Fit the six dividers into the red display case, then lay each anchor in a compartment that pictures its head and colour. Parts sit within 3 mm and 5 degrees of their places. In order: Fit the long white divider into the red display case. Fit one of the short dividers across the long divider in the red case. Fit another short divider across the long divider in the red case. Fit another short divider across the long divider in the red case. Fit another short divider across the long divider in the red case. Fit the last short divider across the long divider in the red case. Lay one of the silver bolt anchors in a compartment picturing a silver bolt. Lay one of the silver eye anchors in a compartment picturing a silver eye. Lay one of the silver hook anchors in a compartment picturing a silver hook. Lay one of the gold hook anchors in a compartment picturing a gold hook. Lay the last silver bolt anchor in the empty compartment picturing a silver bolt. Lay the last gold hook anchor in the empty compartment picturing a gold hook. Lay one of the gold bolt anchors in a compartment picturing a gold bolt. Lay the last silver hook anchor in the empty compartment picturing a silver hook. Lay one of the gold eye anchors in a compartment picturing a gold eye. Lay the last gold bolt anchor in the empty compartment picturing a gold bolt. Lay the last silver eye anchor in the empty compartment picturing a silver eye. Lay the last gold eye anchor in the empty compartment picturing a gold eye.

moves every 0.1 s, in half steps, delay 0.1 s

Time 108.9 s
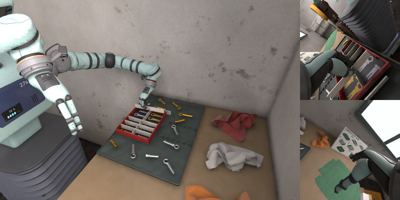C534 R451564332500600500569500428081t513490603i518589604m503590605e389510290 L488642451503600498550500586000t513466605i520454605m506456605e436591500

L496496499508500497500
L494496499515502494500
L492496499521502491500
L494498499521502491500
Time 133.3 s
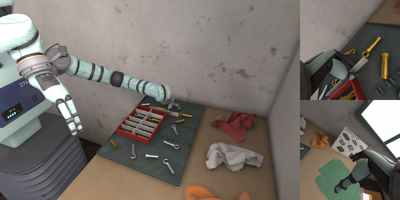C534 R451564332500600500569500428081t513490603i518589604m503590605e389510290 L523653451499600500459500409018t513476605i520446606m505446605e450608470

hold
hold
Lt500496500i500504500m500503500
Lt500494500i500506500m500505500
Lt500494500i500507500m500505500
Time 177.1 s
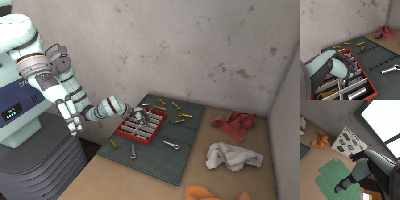C534 R451564332500600500569500428081t513490603i518589604m503590605e389510290 L491640413549585479460500408006t512471604i521453605m505452605e411642440

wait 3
L500496502
hold
hold
Lt504480492
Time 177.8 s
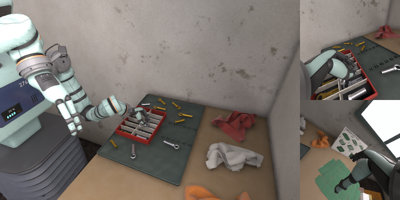C534 R451564332500600500569500428081t513490603i518589604m503590605e389510290 L491639413549585479460500408006t512471604i521453605m505452605e411642440

hold
hold
L498502500498498502500e505500503
L498506498497498505500
L498514498
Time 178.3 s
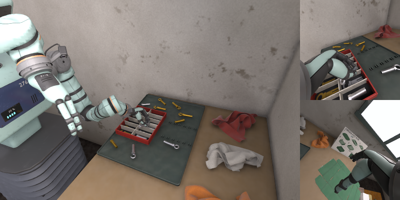C534 R451564332500600500569500428081t513490603i518589604m503590605e389510290 L491640413548585478461499408006t513471604i521453605m505452605e411642440

L498520500
L498522502
L498520502
L498514500498500500500
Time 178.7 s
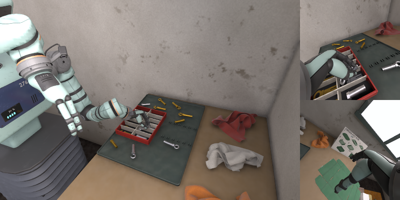C534 R451564332500600500569500428081t513490603i518589604m503590605e389510290 L491645413547585478461498408006t513471604i521453605m505452605e410643443

L498506500
L498502500
hold
hold
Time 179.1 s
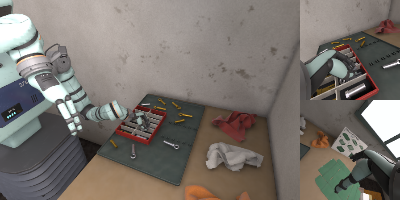C534 R451564332500600500569500428081t513490603i518589604m503590605e389510290 L491647413547585477461497408006t513471604i521453605m505452605e410643444

L498496500
hold
L498494500
L498494500500498498500
L498494500499494496500
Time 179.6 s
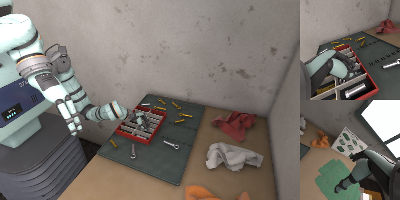C534 R451564332500600500569500428081t513490603i518589604m503590605e389510290 L491647413547585477461497408006t513471604i521453605m505452605e410643443

L498494498499490496500
L498498498
L498500500
hold
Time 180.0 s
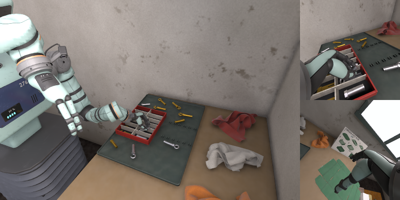C534 R451564332500600500569500428081t513490603i518589604m503590605e389510290 L491647412550584480465498406006t513471604i521453605m505452605e409643442

hold
Lt503485494i498508497m500506497
Lt501495498i499503499m500502499
Lt500501500i500499500m500499500
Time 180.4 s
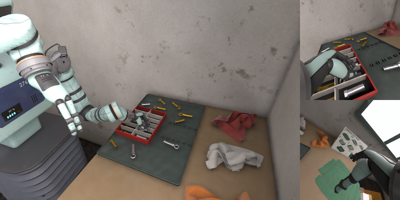C534 R451564332500600500569500428081t513490603i518589604m503590605e389510290 L491647412550584479465498406007t513471604i521452605m506451605e409643442

Lt500501500
Lt500501500i500498500m500498500
Lt500502500i500497500m500497500
Lt500506500i500492500m500493500
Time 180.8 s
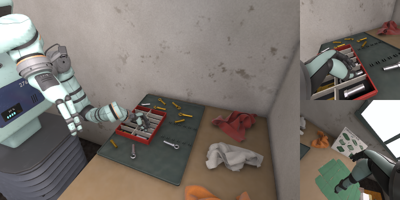C534 R451564332500600500569500428081t513490603i518589604m503590605e389510290 L491647412550584479465498406011t513473604i521450606m505449605e409643442

Li499493500
hold
hold
hold
hold
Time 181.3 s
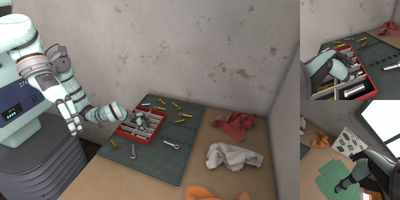C534 R451564332500600500569500428081t513490603i518589604m503590605e389510290 L491647412550584479465498406023t512478604i520443606m505443605e409643442

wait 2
L498494502
L504488512502500502500
L512484527503500508500e519494503
L526480555507500517500e533490505
L541478583510500525500e546486507
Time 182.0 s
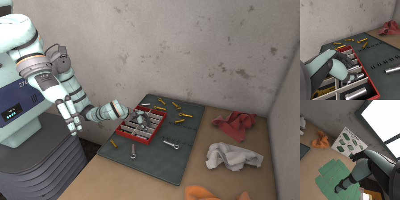C534 R451564332500600500569500428081t513490603i518589604m503590605e389510290 L493645417546587481465498406023t512478604i520443606m505443605e413642442

L547484598512502529500e555480514
L550492604515502530500e558474526
L552494608515502532500e564468533
L552496608515502532500e564462539
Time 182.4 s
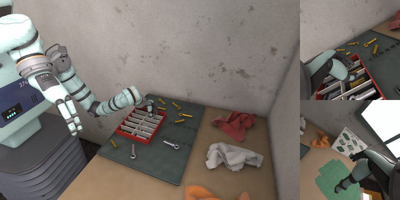C534 R451564332500600500569500428081t513490603i518589604m503590605e389510290 L503643439525596489465499407023t512478604i520443606m505443605e425637447

L549508602515502530500e558460548
L544522591512502527500e548460554
L530528566509500517500
L516526540505500509500
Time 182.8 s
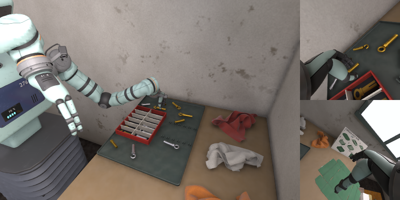C534 R451564332500600500569500428081t513490603i518589604m503590605e389510290 L513647460503600498463499407023t512478604i520443606m505443605e435629457

L505514518
L499502504502500500500
hold
hold
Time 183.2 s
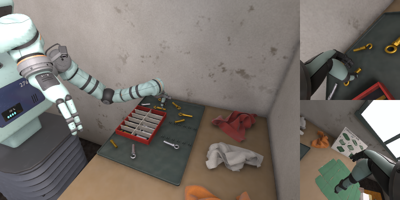C534 R451564332500600500569500428081t513490603i518589604m503590605e389510290 L515650463500600500463500407023t512478604i520443606m505443605e436628459

L498496498
hold
L497496496
hold
hold
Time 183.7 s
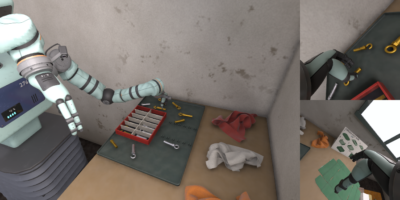C534 R451564332500600500569500428081t513490603i518589604m503590605e389510290 L515650463500600500463500407023t512478604i520443606m505443605e436628458

hold
L498500498500504500500
L498508498500506500500
L498514500
L496518501
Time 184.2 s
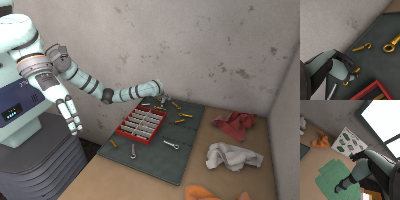C534 R451564332500600500569500428081t513490603i518589604m503590605e389510290 L515652463500600500461500408023t512478604i520443606m505443605e435628460

L496516501
L498510500
hold
L498498498
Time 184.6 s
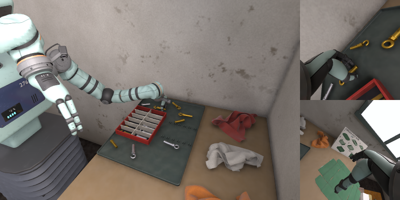C534 R451564332500600500569500428081t513490603i518589604m503590605e389510290 L515655463500600500461500408022t512478604i520443605m505443605e434629460

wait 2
Lt500497500i500503500m500502500
Lt500495500i500506500m500505500
hold
Lt500496500i500506500m500505500
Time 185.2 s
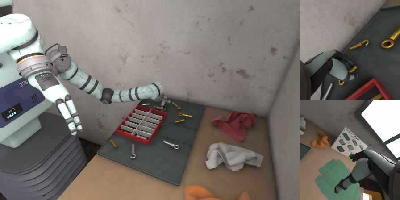C534 R451564332500600500569500428081t513490603i518589604m503590605e389510290 L515655463500600500461500408017t513475604i520446606m505446605e434629460

Lt500496500i500506499m500505500
Lt500496500i500506499m500505500
Lt500500501i500506500m500503500
Lt501494498i499503499m500502498
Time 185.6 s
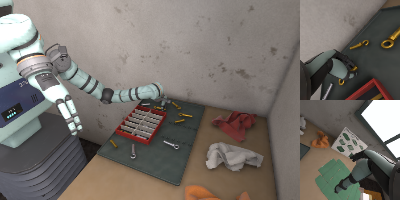C534 R451564332500600500569500428081t513490603i518589604m503590605e389510290 L515655463500600500461500408009t513473605i520451605m506451606e434629460

Lt501487495i498505498m499505497
Lt502480492i498507496m499507496
hold
Li498510496m500509496
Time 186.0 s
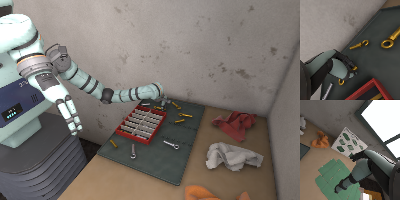C534 R451564332500600500569500428081t513490603i518589604m503590605e389510290 L515655463500600500461500408007t512471604i520452605m505451605e434629460

hold
hold
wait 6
L495482493499500496500
L489464483497500490500
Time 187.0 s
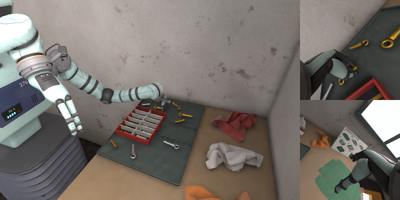C534 R451564332500600500569500428081t513490603i518589604m503590605e389510290 L515655463500600500461500408006t512471604i519452605m506452605e434629460

L481438468493500483500e488512486
L473420453490500475500e482518476
L468430444487500470500e474522474
L467454440485500468500
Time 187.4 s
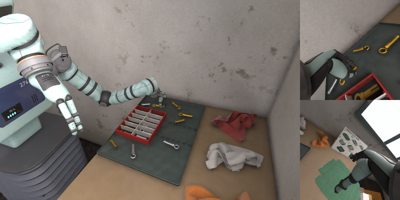C534 R451564332500600500569500428081t513490603i518589604m503590605e389510290 L511642455516599494461500408006t512471604i519452605m506452605e430633455

L467476440485500466500
L469494442487500468500
L474502449488500473500
L478506461489500479500e470512515
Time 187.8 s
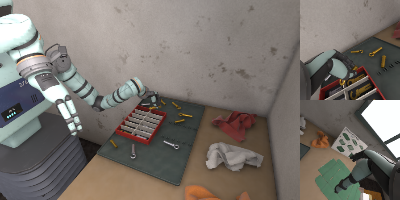C534 R451564332500600500569500428081t513490603i518589604m503590605e389510290 L505638442539590484461501408006t512471604i519452605m506452605e420638454

L487508478494500487500e482506517
L495506491
L498502498
Li499509497
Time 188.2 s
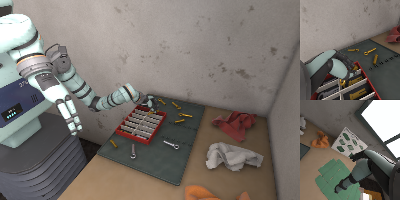C534 R451564332500600500569500428081t513490603i518589604m503590605e389510290 L503640437547586481461501408006t512471604i519452605m506452605e417639457

hold
hold
hold
hold
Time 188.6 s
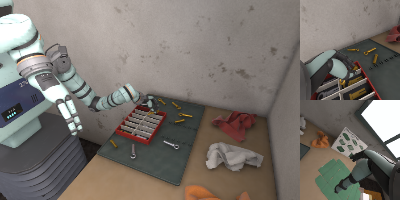C534 R451564332500600500569500428081t513490603i518589604m503590605e389510290 L503640437546586481461500408006t512471604i520452605m506452605e417639457

L498498500
hold
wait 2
L496498501499498496500
L494504501497496494500
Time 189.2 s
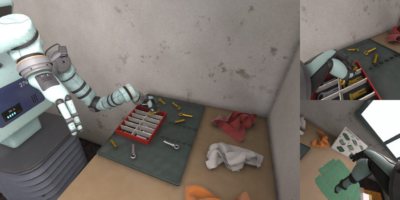C534 R451564332500600500569500428081t513490603i518589604m503590605e389510290 L503640437548586481462501408006t512471604i520452605m506452605e417639457

L496512501497496496500
L498520500500498498500
L498522500
L496518501
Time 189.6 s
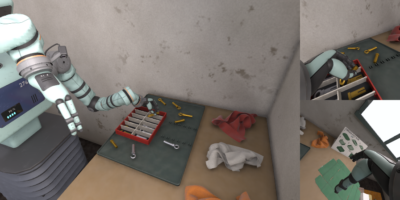C534 R451564332500600500569500428081t513490603i518589604m503590605e389510290 L503645438549585481463500407006t512471604i520452605m506452605e414640459

L498512500
L498508500
hold
Lt503482493
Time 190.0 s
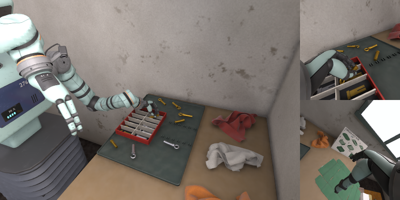C534 R451564332500600500569500428081t513490603i518589604m503590605e389510290 L503647438549585481463500407006t512471604i520452605m506452605e413640459

hold
hold
Lt502491497i499504498m499504498
Lt499500500i500501500m500501500
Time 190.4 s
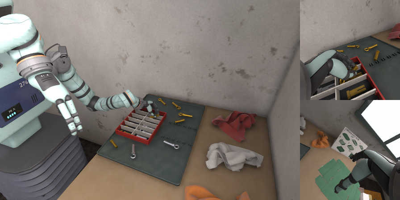C534 R451564332500600500569500428081t513490603i518589604m503590605e389510290 L503647438549585481463500407006t513471604i520452605m506452605e413640459

Lt500501500i500499500m500499500
Lt500501500i500498500m500498500
Lt500501500i500498500m500497500
Lt500504500i500494500m500495500
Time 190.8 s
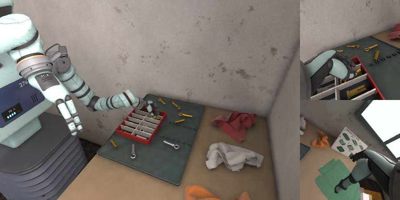C534 R451564332500600500569500428081t513490603i518589604m503590605e389510290 L503647438549585481463500407010t513473604i521450605m506450605e413640459

Lt500505500i500493500m500494500
Lm500495500
Lt500503500
hold
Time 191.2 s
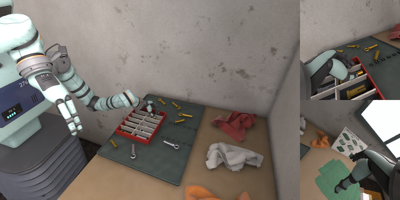C534 R451564332500600500569500428081t513490603i518589604m503590605e389510290 L503647438549585481463500407022t512478604i521444605m506444605e413640459

hold
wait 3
L497492505500498502500
L494484517503494508500
L488480540506484515500e513500476
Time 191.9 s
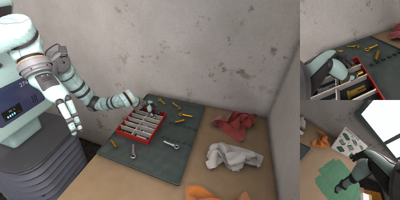C534 R451564332500600500569500428081t513490603i518589604m503590605e389510290 L503646439548586482464500407022t512478604i521443605m506443605e414640458

L480478568508474527500e520498459
L475480589510466537500e528496445
L472488601508462543500e538490444
L471502603506460544500e544486455
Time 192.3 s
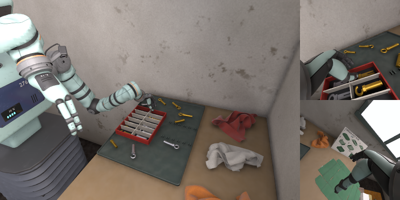C534 R451564332500600500569500428081t513490603i518589604m503590605e389510290 L498643455531595495484500401023t512478604i521443605m506443605e419639448

L472516597502462542500e543482475
L477526580501470534500
L486528553501480522500
L490520530502488512500
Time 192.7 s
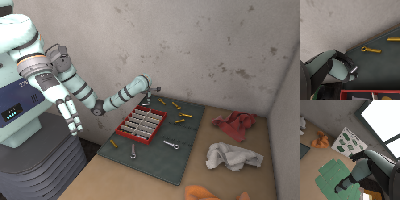C534 R451564332500600500569500428081t513490603i518589604m503590605e389510290 L492648474503600499509499400023t512478604i521443605m506443605e426636446

L494506511
hold
hold
hold
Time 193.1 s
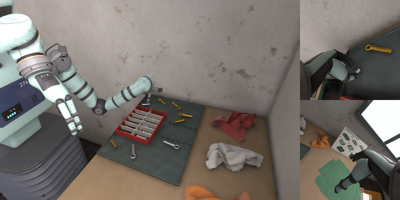C534 R451564332500600500569500428081t513490603i518589604m503590605e389510290 L491650477500600500512500401023t512478604i521443605m506443605e426636446

L500504498500502502500
L502512498500504502500
L500516500
L498518500
